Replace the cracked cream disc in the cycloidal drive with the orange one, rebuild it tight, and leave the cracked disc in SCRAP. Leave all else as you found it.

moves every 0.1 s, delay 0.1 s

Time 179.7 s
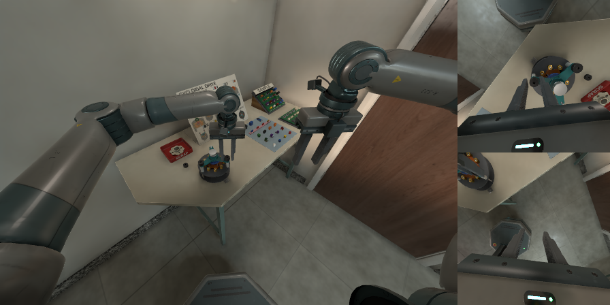C545 R560588331500600500600500507050e640534308 L499621366500600500401500485032e419557336

L499499499500431500500e501502500
L499499499500431500500
L499499499500431500500
L499500498500431500500e501503500
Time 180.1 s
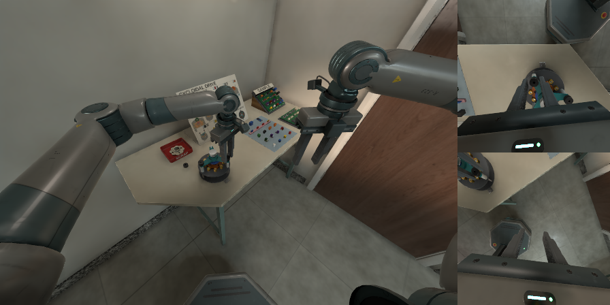C545 R560588331500600500600500507050e640534308 L499621366500600500446501416032e419557336

L499500498500431500500
L499499499500430500500
L500499499500430500500e501502500
L500499499500431500500
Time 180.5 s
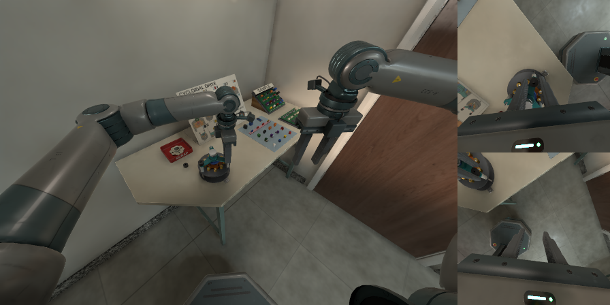C545 R560588331500600500600500507050e640534308 L499621366500600501528501404032e419558336

L500499499500431499500
L499498499500431499500
L499499499500431499500e501504500
L499499499500431500500
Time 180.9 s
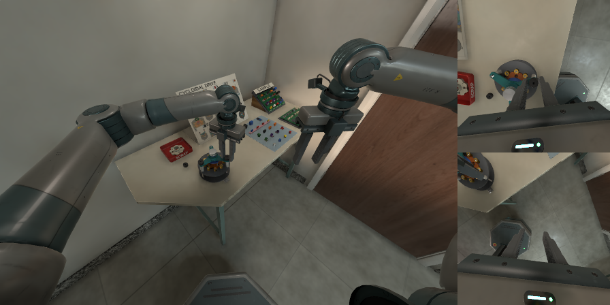C545 R560587331500600500600500507050e640534308 L499621366500600501591500458032e419558336

L499499499500431500500
L499499499500431500500e501502500
L499499499500431499500
L499499499500431499500
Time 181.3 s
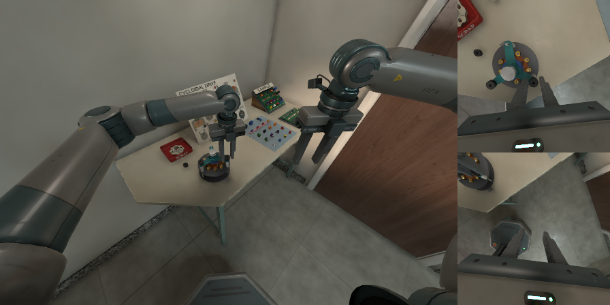C545 R560587331500600500600500507050e640534308 L499621366500600501591500541032e420559336

L499499499500431499500
L499499499500431500500e503506500
L499499499500445500500
L499499498500468500500
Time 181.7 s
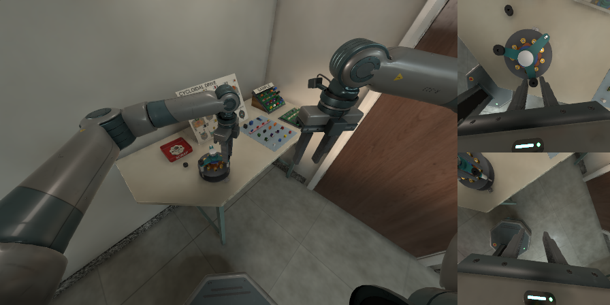C545 R560587331500600500600500507050e640534308 L499621366500600500530500595032e420561336

hold
L499499499
hold
L500499499500501500468
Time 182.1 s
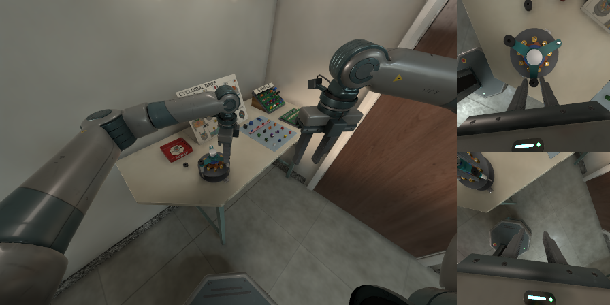C545 R560588331500600500600500507050e640534308 L499621366500600500512500599032e420562336

L500499499500515500500
L500499499500538500500e499495500
L500499499500557500500
L500499499500567500500
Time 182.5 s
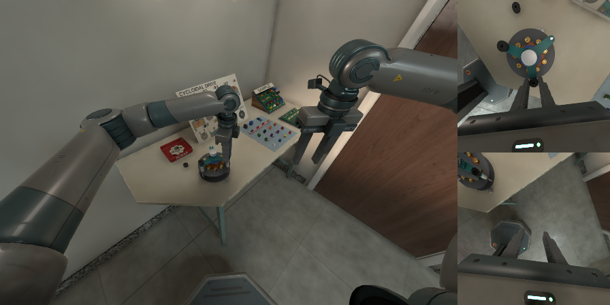C545 R560587331500600500600500507050e640534308 L499621366500600500538500592024e420561336

L500499499500569500500
L500499499500569500500
L500499499500569500500e500497500
L499499499500569500500
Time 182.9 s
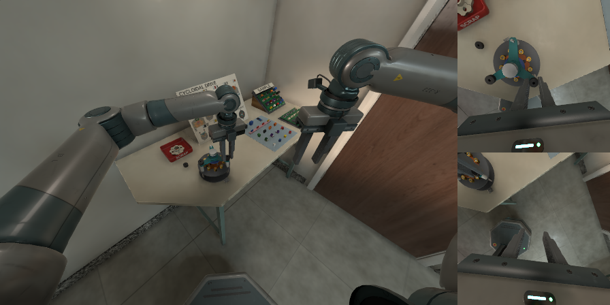C545 R560587331500600500600500507050e640534308 L499621366500600500594500533024e420560336

L499499499500569500500
L499499499500569500500e502496501
L499499499500569500500
L499499499500569500500
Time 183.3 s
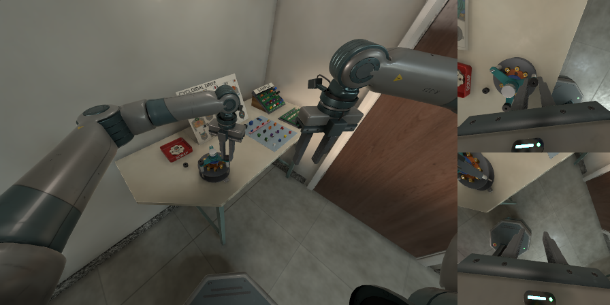C545 R560587331500600500600500507050e640534308 L499621366500600500587500451024e419558336

L499499499500569500500
L499499499500570500500e501498500
L499499499500570500500
L499499499500569500500
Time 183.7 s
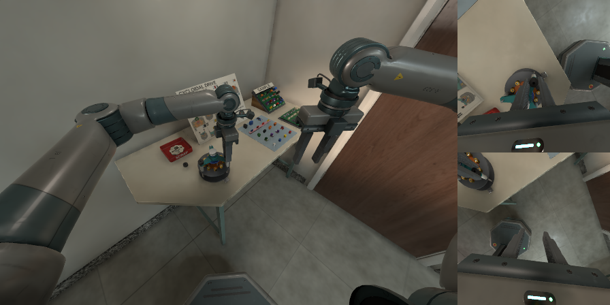C545 R560587331500600500600500507050e640534308 L499621366500600500520500402024e419558336

L499499499501569500500e502496501
L499499499501569500500
L499499500501569500500
L499499500501569500500
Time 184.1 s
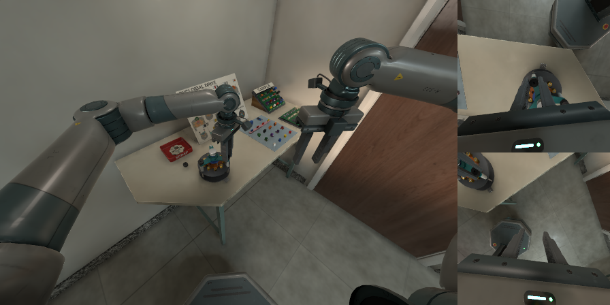C545 R560587331500600500600500507050e640533308 L499620366500600500439500420024e419556336

L499499500501569500500e501499500
L499499500501570500500
L499499500501570500500
L499499500501569500500
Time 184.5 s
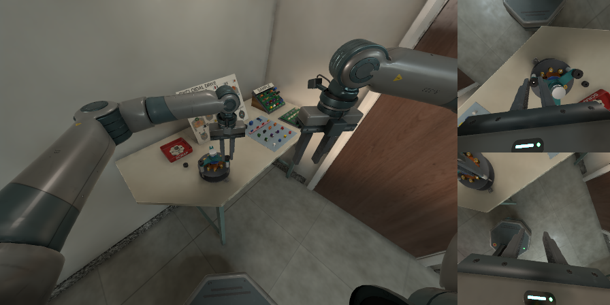C545 R560588331500600500600500507050e640534308 L499621366500600500400500494024e419556336

L499499500501569500500e500498500
L500499500501548500500
L500499500500503499500
L500499500500461499510
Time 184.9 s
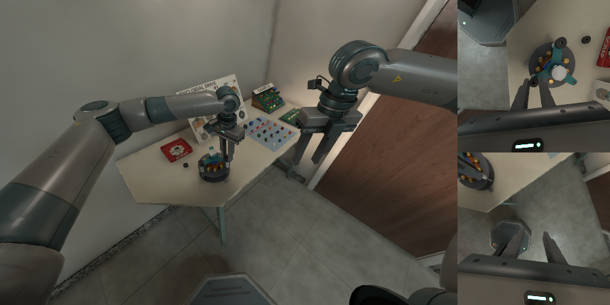C545 R560588331500600500600500507050e640534308 L499622366500600500419500559024e419556336

L500499500500438500508e501502500
L499499499500431500500
L499499499500431500500
L499499498501431500500e500501500
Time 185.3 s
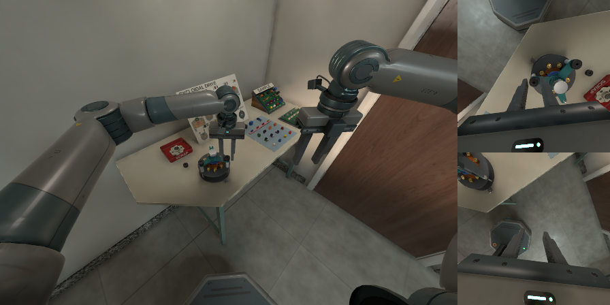C545 R560588331500600500600500507050e640534308 L499621366500600500400500493032e419556336

L499499499501431500500
L499499499500431500500
L500499499500431499500
L499499499500431500500e501502500
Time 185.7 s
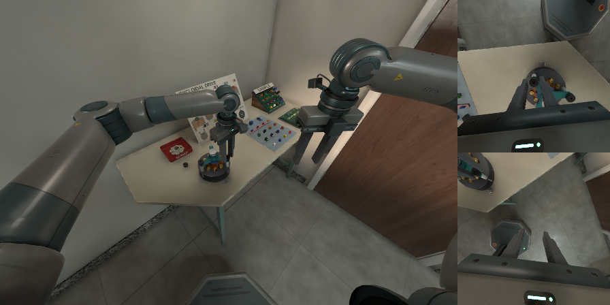C545 R560587331500600500600500507050e640534308 L499621366500600500439500421032e419556336

L499499499500430500500
L499499499500430500500
L499500498500431500500
L499500498500431500500e501502500
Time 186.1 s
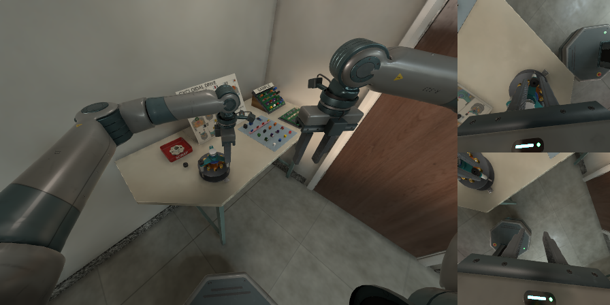C545 R560587331500600500600500507050e640534308 L499621366500600501520501402032e419557336

L499499499500431499500
L500499499500431499500
L499499499500431499500
L499499499499431500500e502504500
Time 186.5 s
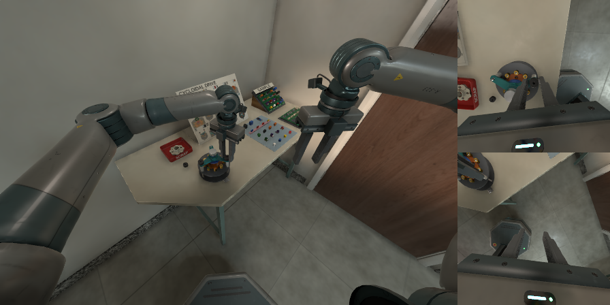C545 R560587331500600500600500507050e640534308 L499621366500600501581500442032e419558336

L499499499500431500500
L499499499500431500500
L499499499500431500500e502505500
L499499499500431499500
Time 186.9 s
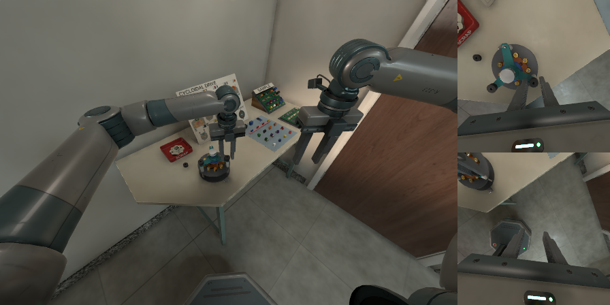C545 R560587331500600500600500507050e640534308 L499621366500600500594500533032e419559336

L500499499500431499500e501503500
L500499498500431499500
L499499499500437500500
L499499499500459500500
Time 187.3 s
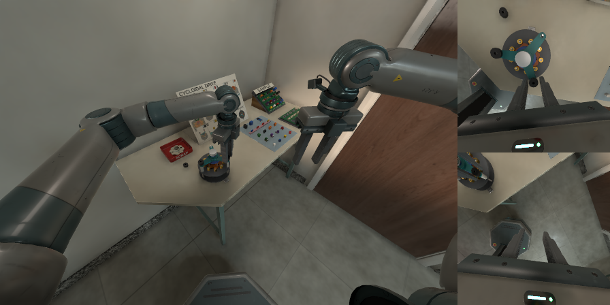C545 R560588331500600500600500507050e640534308 L499621366500600500538500593032e419561336

L499499499500481500500
hold
hold
hold
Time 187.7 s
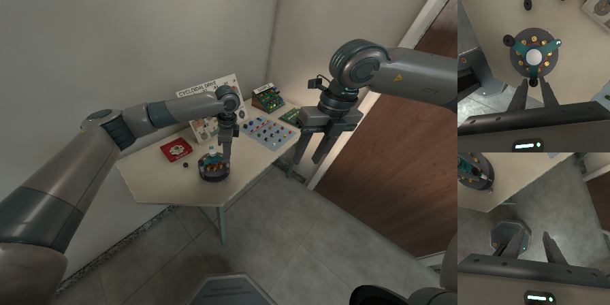C545 R560587331500600500600500507050e640534308 L499621366500600500512500599032e420562336

L499499499500524500468
L499499499500547500500e502496501
L499500500500564500500
L499500500501568500500
